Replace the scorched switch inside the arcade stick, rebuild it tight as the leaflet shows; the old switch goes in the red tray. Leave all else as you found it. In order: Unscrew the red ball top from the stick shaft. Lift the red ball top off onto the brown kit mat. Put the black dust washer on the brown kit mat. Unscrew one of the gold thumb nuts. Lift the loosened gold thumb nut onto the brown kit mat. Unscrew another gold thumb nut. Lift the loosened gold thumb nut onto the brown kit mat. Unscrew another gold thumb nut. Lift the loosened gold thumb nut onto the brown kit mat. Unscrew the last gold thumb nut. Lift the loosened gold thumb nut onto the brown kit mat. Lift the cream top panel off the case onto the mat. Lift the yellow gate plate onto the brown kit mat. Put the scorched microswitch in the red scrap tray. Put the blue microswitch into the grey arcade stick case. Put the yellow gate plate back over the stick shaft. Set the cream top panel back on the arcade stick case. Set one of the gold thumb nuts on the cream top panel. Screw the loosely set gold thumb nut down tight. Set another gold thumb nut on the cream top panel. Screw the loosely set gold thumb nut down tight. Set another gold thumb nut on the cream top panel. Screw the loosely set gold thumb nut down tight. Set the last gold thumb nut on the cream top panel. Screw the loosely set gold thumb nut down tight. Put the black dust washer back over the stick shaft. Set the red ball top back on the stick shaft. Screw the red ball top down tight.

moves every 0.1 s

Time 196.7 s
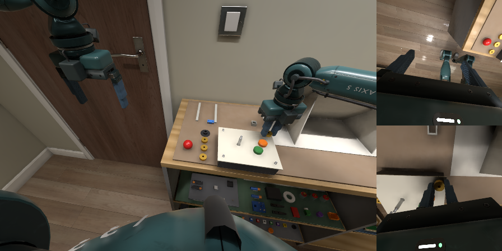C545 R570595334500600500599500512024e616534275 L445559328500600501599500484110e393494274

R500500500500500500507
hold
R500500500
R500500500500504500500
R500500500500522500500
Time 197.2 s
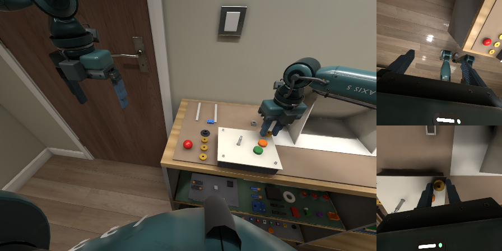C545 R570595334500600500600500509031e616534275 L445559328500600501599500484110e393494274

R500500500500541500500e501496498
R500500500500550500500
R500500500500551499500
R500500500500551499500
R500500500500552500500
